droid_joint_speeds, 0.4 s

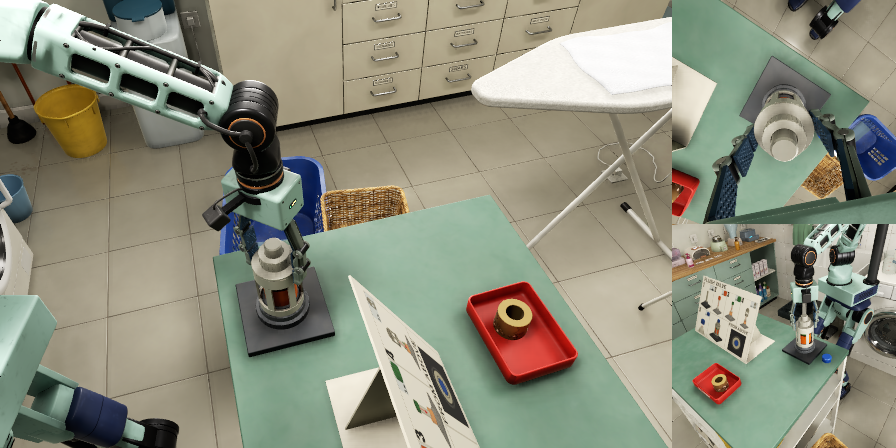R joints -67 35 -55 100 33 62 118, 466 220 992, 0 0 -100, -89 45 0, 76. Torso joints 353. Camera 588 -320 1652, -3 69 -73, 100 2 -2

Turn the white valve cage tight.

[-0.08, 0.06, -0.13, 0.01, 0.10, 0.04, 0.39, 0.55, 0.001]
